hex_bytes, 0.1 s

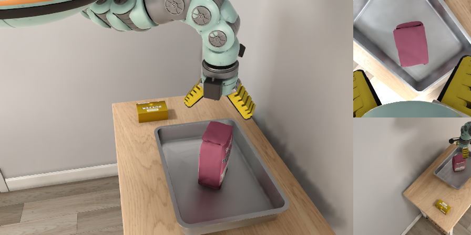R 92 370 562, 6 99 12, 92 -1 -39, 87. Camera 1486, 0 57 82, 100 -1 0

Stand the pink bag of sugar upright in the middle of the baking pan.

8008007D8800800800003
